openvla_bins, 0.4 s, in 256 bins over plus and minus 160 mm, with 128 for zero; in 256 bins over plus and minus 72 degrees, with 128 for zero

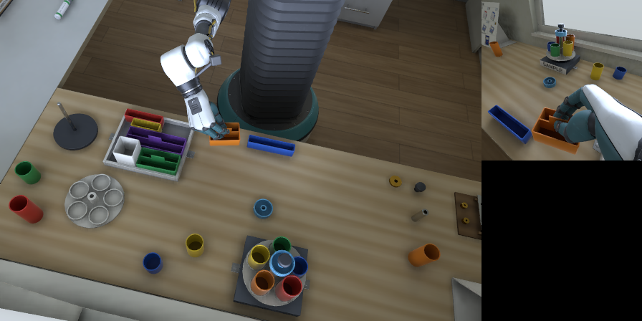R -49 -89 1015, 50 38 78, 4 88 -47, 0, tips 15 41 124, 23 54 125, 6 53 125, -10 42 56, -22 42 51. Base. Camera 1737, 8 -46 -88

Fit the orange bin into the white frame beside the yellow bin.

127 131 129 128 128 128 0 128 128 128 128 128 128 128 128 128 128 128 128 128 128 128 118 133 128
